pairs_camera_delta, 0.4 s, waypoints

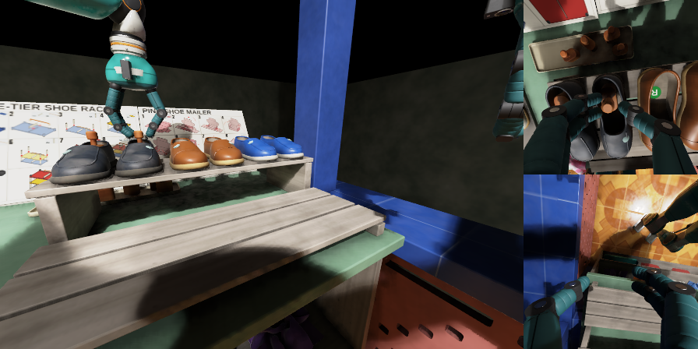R 252 -50 180, -1 97 26, -74 17 -66, 59, tips 0 -39 146, 12 37 147, -12 37 147. L -276 -99 425, -6 95 30, 95 -4 31, 22, tips 0 20 145, 12 -20 146, -12 -19 146. Base. Head 0 15. Camera 203, 0 -97 -26

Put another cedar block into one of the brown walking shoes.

R: position x=+2 y=+6 z=+8 rotation rx=+0.0 ry=-1.7 rz=-0.5 grip=-17 thumb thumb_x=+0 thumb_y=+10 thumb_z=+0 index index_x=+0 index_y=-10 index_z=+0 middle middle_x=+0 middle_y=-10 middle_z=+0 | L: position x=-2 y=-15 z=-4 grip=+2 thumb thumb_x=+0 thumb_y=+1 thumb_z=+0 index index_x=+0 index_y=-1 index_z=+0 middle middle_x=+0 middle_y=-1 middle_z=+0 | base forward=+0 left=+0 turn_left=-0.1
